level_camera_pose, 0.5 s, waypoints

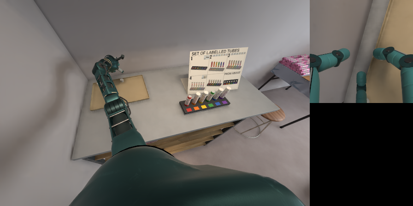R -281 476 677, 5 77 64, -5 64 -77, 46, tips 0 -31 152, 27 16 153, -28 16 152. Base. Head -18 53. Camera 609, 0 80 59, 100 0 0
R430619419505577564495564423046t500500500i500500500m500500500 B500500500 E500500

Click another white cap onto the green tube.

R430638420505577564494564423046m499500500
